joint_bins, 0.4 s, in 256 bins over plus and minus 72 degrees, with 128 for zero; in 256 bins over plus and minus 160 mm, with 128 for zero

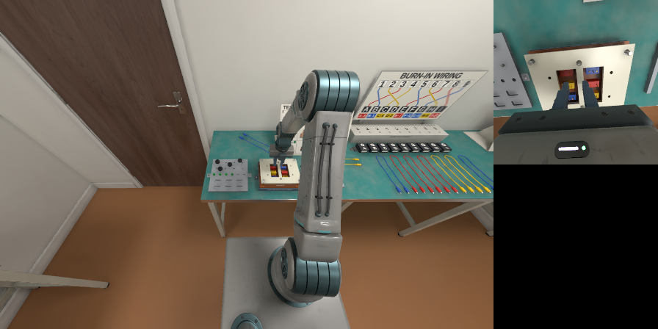R joints 5 38 3 109 -3 34 0, 548 -24 902, 0 0 -100, -2 -100 0, 24. Torso joints 566. Base. Camera -1 149 1572, 63 -1 -78, -1 -100 0

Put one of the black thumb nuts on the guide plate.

112 132 127 113 130 138 146 81 128 128 128 128
